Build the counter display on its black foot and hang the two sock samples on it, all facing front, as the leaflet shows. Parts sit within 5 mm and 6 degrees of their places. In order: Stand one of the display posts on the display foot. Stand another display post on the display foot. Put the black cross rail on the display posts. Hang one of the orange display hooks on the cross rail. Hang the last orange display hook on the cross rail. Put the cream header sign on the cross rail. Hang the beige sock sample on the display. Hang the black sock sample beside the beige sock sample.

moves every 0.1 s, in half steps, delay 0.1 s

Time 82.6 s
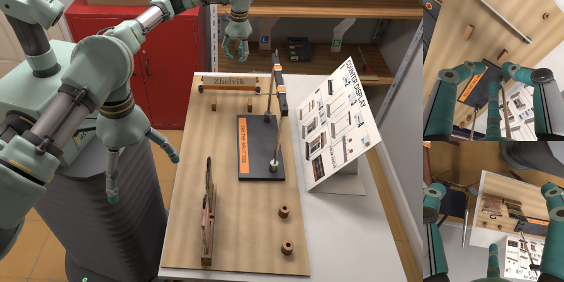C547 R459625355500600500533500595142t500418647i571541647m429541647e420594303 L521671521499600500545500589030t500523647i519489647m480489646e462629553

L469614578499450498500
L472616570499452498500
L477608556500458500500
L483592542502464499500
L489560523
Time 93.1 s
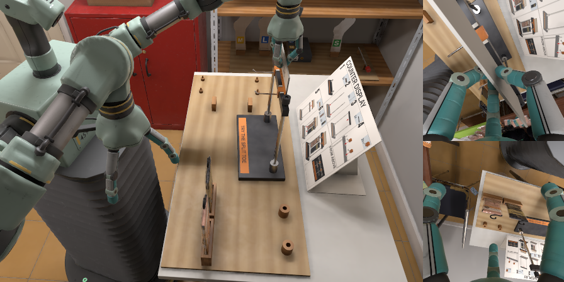C547 R459625355500600500533500595142t500418647i571541647m429541647e420594303 L549635457504600501600496496001t500511646i506496646m494496646e495599499

L496512500
L496514502
L496510502
hold
hold
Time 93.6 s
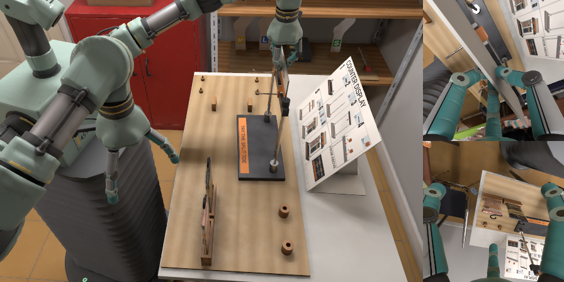C547 R459625355500600500533500595142t500418647i571541647m429541647e420594303 L549638458504600501600496496001t500511646i506496646m494496646e495601500

L497498499
hold
hold
hold
hold
hold
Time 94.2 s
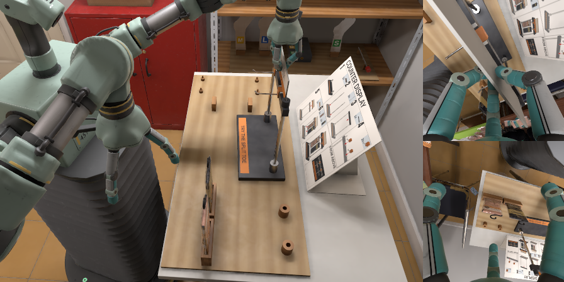C547 R459625355500600500533500594142t500418647i571541647m429541647e420594303 L549638457504600501600496496001t500511646i506496646m494496646e495601500

L503498501
L507498501
L509498500
L509498500
hold
hold
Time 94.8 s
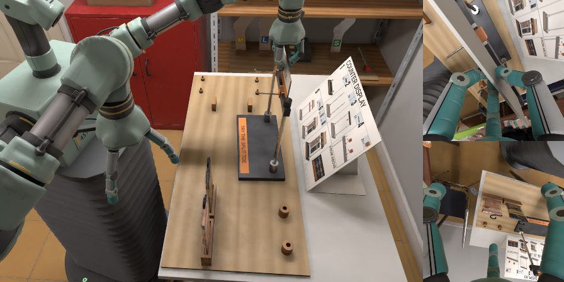C547 R459625354500600500533500595142t500418647i571541647m429541647e420594303 L551638457504600501600496496001t500511646i506496646m494496646e496601499

L496498502
L494498501
L492498502
L491498500t500494498i492505496m507505496
Lt500498499i497502499m502502499
